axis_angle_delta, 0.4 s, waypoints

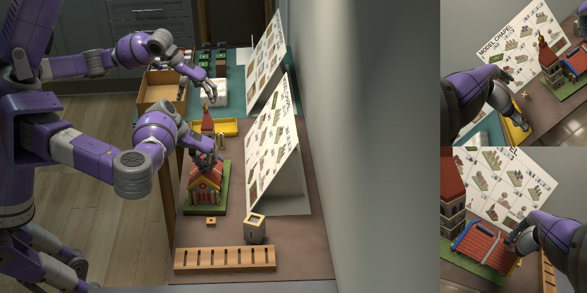R 474 -284 143, 0 1 -100, 83 -56 0, 2, tips 15 38 124, 24 55 125, 4 55 125, -10 34 65. L 593 -14 210, 0 0 -100, -76 65 0, 96, tips 15 12 123, 23 -106 124, 6 -106 125, -10 -40 66. Base. Camera -103 -1550 1166, 37 74 -57, 87 -49 -7

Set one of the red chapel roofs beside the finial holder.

right position: -0.6 -0.6 7.6; gripper: 0.0; thumb: 0.4 2.6 -1.2; index: -0.3 -1.4 -0.6; middle: 0.1 -1.3 -0.7; ring: 0.0 0.1 -0.1
left position: 0.0 0.0 0.0; thumb: 0.0 0.0 0.0; index: -0.1 0.0 0.0; middle: 0.0 0.0 0.0; ring: 0.0 0.0 0.0
